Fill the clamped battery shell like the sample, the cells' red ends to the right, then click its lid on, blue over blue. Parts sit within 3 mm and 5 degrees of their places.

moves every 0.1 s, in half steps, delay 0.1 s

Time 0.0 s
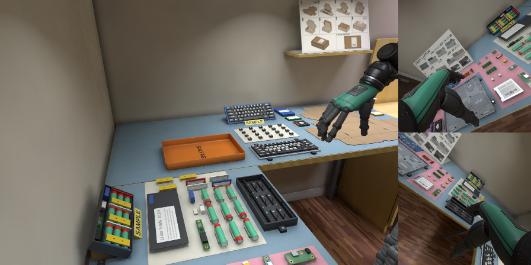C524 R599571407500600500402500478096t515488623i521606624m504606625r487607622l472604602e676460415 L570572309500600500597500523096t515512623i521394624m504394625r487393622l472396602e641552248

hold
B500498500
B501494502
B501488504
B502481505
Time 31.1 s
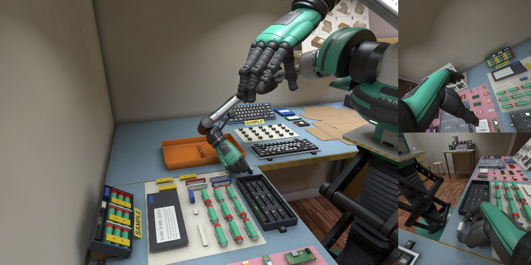C524 R542624449562577513518501402015t514525624i516567625m507543568r490541560l479540554e567556511 L531527365500600500590500543096t515512623i521394624m504394625r487393622l472396602e603524323

R500510500
R500508500
hold
hold
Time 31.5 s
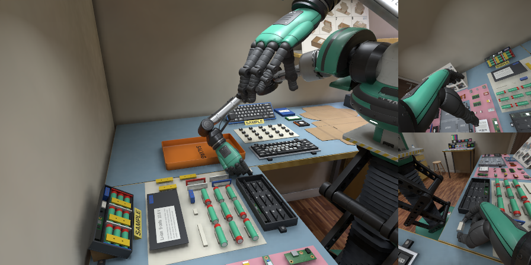C524 R542626449562577513518502402015t514525624i516567625m507543568r490541560l479540554e566557510 L531527365500600500590500543096t515512623i521394624m504394625r487393622l472396602e603524323

hold
Rt501502500i500498500
Rt501500500i500499500
Rt500499500i500501500
Rt499498500i500502500
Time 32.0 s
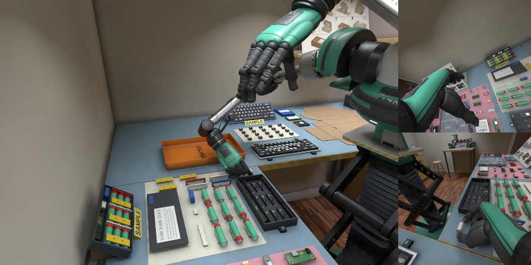C524 R542626449562577513518502402016t515525624i515568625m507543568r490541560l479540554e566557510 L531527365500600500590500543096t515512623i521394624m504394625r487393622l472396602e603524323

Rt499498500i500502500
Rt500498500i500502500
Ri500502500m500500502r500500502l500500502
Rm500500504r500500503
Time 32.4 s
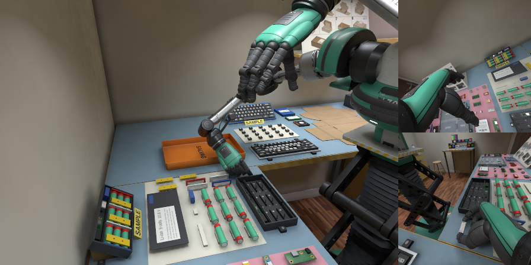C524 R542626449562577513518502402019t514522624i515570625m507543569r490541560l479540555e566557510 L531527365500600500590500543096t515512623i521394624m504394625r487393622l472396602e603524323

Rm500500505r500501503
R502494501i500501500r500500502l500500502
R502488501498500512500r500500502
R504482501494498527500m499500501l500500502
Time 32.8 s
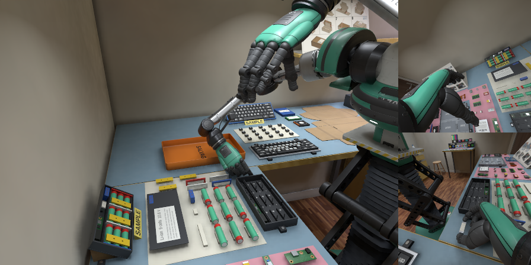C524 R542625449562578513518502402020t514522624i515572625m507543573r490541563l478540557e567557511 L531527365500600500590500543096t515512623i521394624m504394625r487393622l472396602e603524323

R508482502491498543500r500500502
R512484502490498555500r500499501
R512488502488496561500r500499501l500499501
R512488502486496561500
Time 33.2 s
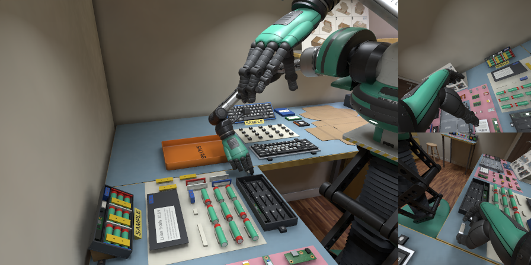C524 R543623449533594510519503402020t514522624i516572625m506543574r490541565l478540559e572548520 L531527365501600500590500543096t515512623i521394624m504394625r487393622l472396602e603524323

R510492501489498551500
R508494500491498537500
R504498499494498521500l501500500
hold
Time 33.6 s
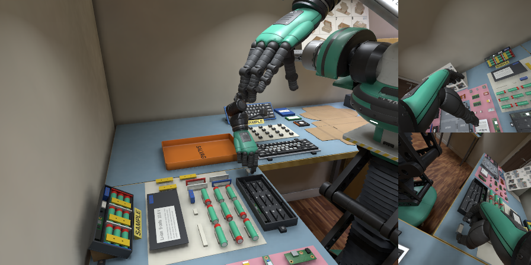C524 R543622449501600504521503402020t514522624i516572625m506543574r490540566l478539559e579534527 L531527365500600500590500543096t515512623i521394624m504394625r487393622l472396602e603524323

R500500500
hold
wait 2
R498500501
R498504501502502501500
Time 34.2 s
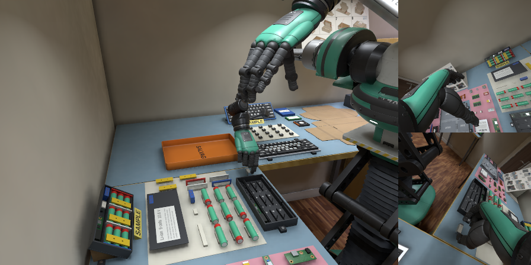C524 R543622449500600503521503402020t514522624i516572625m506543574r490540566l479539559e580532528 L531527365500600500590500543096t515512623i521394624m504394625r487393622l472396602e603524323

R498510501
R498516499
R498516499
R500512500
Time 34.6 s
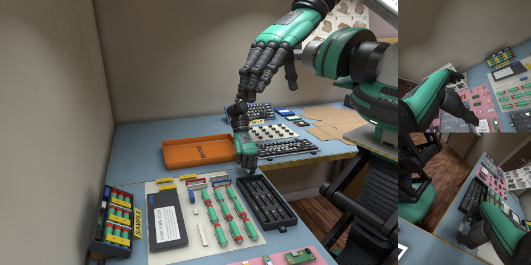C524 R542624449500600504520504402020t514522624i516572625m506543574r490540566l479539559e579533528 L531527365500600500590500543096t515512623i521394624m504394625r487393622l472396602e603524323

hold
hold
hold
Rt500505500i499496500
hold
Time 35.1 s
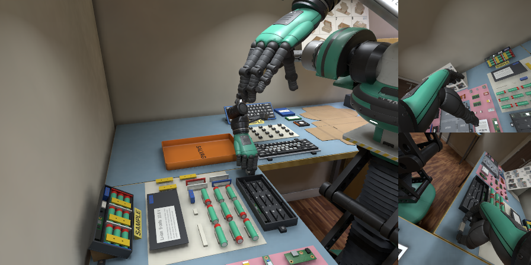C524 R543625450500600504520504402020t514522624i516572625m506543574r490540566l479539559e579534527 L531527365500600500590500543096t515512623i521394624m504394625r487393622l472396602e603524323

Ri500495500
Rt500504500i500495500
Rt500502499i500497499
Rt501506498i501493498m500500498r500500498l500500499
R500494500t501507498m500500497r500500497l500500497
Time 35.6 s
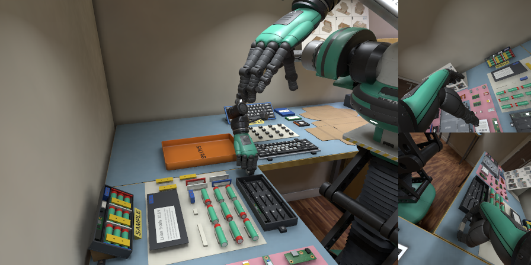C524 R543625450500600504520504402015t515526624i515568625m506543574r490540566l479539559e579534527 L531527365500600500590500543096t515512623i521394624m504394625r487393622l472396602e603524323

R500486500
R500468500m500500497r500500497l501500497
R502448499m500500497r500500497
R502438499m500500497l500501498
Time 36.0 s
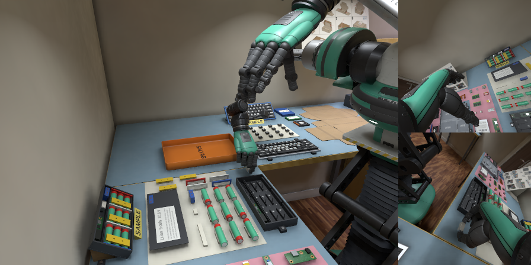C524 R542621450500600504520504402014t515527624i515568625m506543570r490540562l479539556e580532528 L531527365500600500590500543096t515512623i521394624m504394625r487393622l472396602e603524323

R500440500m500500497r500500497l500501498
R498456491
R495476474m500501498r500501498l500501498
R491494445
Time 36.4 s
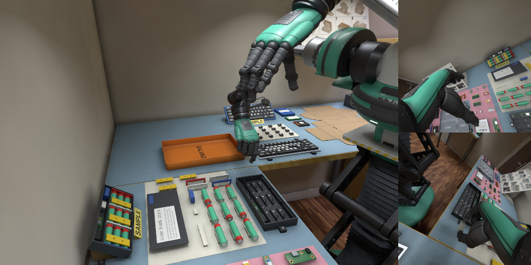C524 R542611448499600504520504402014t515527624i515568625m506543566r491540559l479540553e582527529 L531527365500600500590500543096t515512623i521394624m504394625r487393622l472396602e603524323

R483498416
R481500394m500501499r499501499e445590452
R480498385e442590437
R481498394499500502500
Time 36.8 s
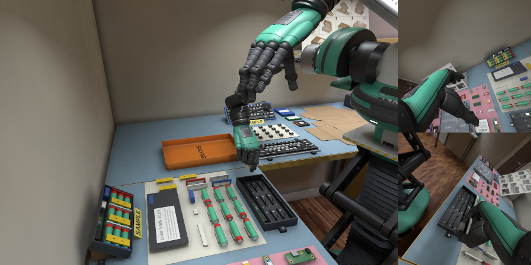C524 R538610428500600504520504402015t515527624i515568625m506545565r490541558l479541552e571545520 L531527365500600500590500543096t515512623i521394624m504394625r487393622l472396602e603524323

R486500412
R490504441
R494510471
R498520491
